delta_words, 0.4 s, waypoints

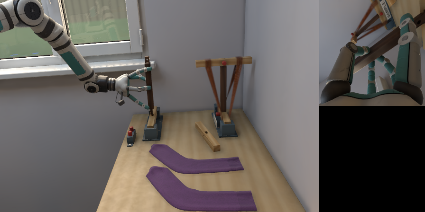R -81 350 1195, 99 15 6, -6 -2 100, 23, tips 0 -21 145, 94 -30 144, 12 14 145, -12 15 145, -89 -29 145. Base. Camera 563, -3 35 93, 100 8 0

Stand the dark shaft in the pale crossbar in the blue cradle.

R down 2 away 1 tipright 1 close 15t500530478i500500500m504478490r495478491l499500499 B500500500
